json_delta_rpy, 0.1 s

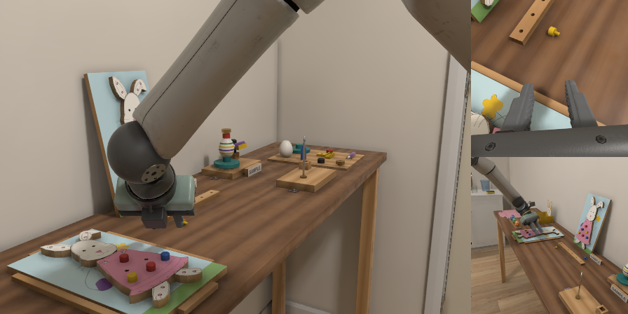R 604 116 864, 38 -62 -68, -86 -51 -1, 33. Camera 160 632 1129, 50 -84 -23, -86 -51 -1

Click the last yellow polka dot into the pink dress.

{"arm": {"position": {"x": 10.8, "y": -21.4, "z": -1.6}, "rotation": {"roll": 3.1, "pitch": 1.2, "yaw": -6.9}}}
